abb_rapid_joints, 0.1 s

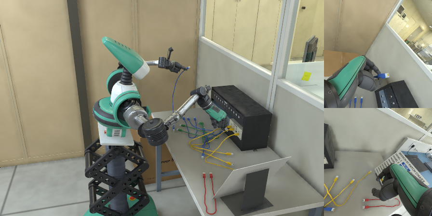R joints 130 84 -102 124 -112 86 -98, 485 -346 1048, 13 16 -98, 77 -64 0, 14, tips 15 26 124, 15 67 125, 7 44 74, -10 40 66, -21 39 59. L joints 120 81 -90 134 -140 94 -20, 524 344 1155, 91 -11 -40, -5 -99 14, 1, tips 13 -36 123, 16 -58 125, 7 -45 63, -10 -42 56, -22 -42 51. Torso joints 213. Base. Camera -137 -1617 1776, 22 88 -41, 97 -24 0
T_ROB_R: MoveAbsJ [130.4,83.6,-102.5,123.6,-111.5,86.4,-97.9], vmax, fine, tool0;
T_ROB_R: g_MoveTo 14.2;
T_ROB_R: Set_thumb [14.9,26.1,124.2];
T_ROB_R: Set_index [14.9,66.9,125.3];
T_ROB_R: Set_middle [6.6,43.7,74.2];
T_ROB_R: Set_ring [-9.8,40.4,65.9];
T_ROB_R: Set_little [-21.0,39.2,59.1];
T_ROB_L: MoveAbsJ [119.9,80.7,-89.7,133.8,-139.7,93.8,-19.9], vmax, fine, tool0;
T_ROB_L: g_MoveTo 0.7;
T_ROB_L: Set_thumb [12.6,-35.8,122.8];
T_ROB_L: Set_index [16.4,-58.4,124.6];
T_ROB_L: Set_middle [6.6,-44.5,62.8];
T_ROB_L: Set_ring [-10.4,-42.2,56.4];
T_ROB_L: Set_little [-21.9,-42.1,51.2];
Set_torso [212.7];
Set_base [0.0,0.0,0.0];

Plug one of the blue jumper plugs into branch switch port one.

T_ROB_R: MoveAbsJ [130.3,83.5,-102.5,123.5,-111.6,86.4,-97.9], vmax, fine, tool0;
T_ROB_R: g_MoveTo 14.7;
T_ROB_R: Set_thumb [15.2,26.5,124.8];
T_ROB_R: Set_index [14.8,67.0,125.2];
T_ROB_R: Set_middle [6.5,43.4,73.7];
T_ROB_R: Set_ring [-9.9,40.5,66.1];
T_ROB_R: Set_little [-21.4,39.4,58.6];
T_ROB_L: MoveAbsJ [114.6,82.4,-92.9,131.6,-144.5,91.9,-18.7], vmax, fine, tool0;
T_ROB_L: g_MoveTo 0.0;
T_ROB_L: Set_thumb [17.5,-55.4,115.1];
T_ROB_L: Set_index [19.9,-37.2,115.5];
T_ROB_L: Set_middle [6.5,-44.6,62.8];
T_ROB_L: Set_ring [-10.6,-42.4,56.3];
T_ROB_L: Set_little [-21.1,-41.3,51.7];
Set_base [-0.1,-0.1,0.0];
